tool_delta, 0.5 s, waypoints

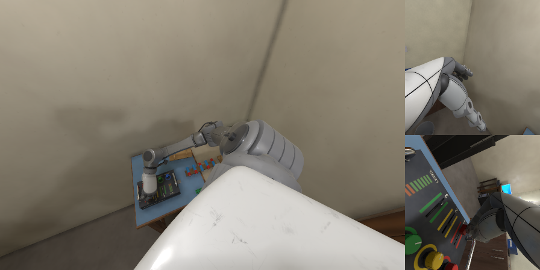R -295 747 242, -50 84 -22, 40 -1 -92, 0, tips 18 47 133, 18 56 136, 7 47 70, -11 45 62. L -415 65 -307, -13 67 73, 99 11 7, 104, tips 9 10 133, 25 -112 135, 7 -113 135, -11 -113 131. Base. Head -58 47. Camera 821, 0 74 68, 100 0 0

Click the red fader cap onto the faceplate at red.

R498499498500500500500t502525488i507470484m500501498r500501499 L500500499500500500500
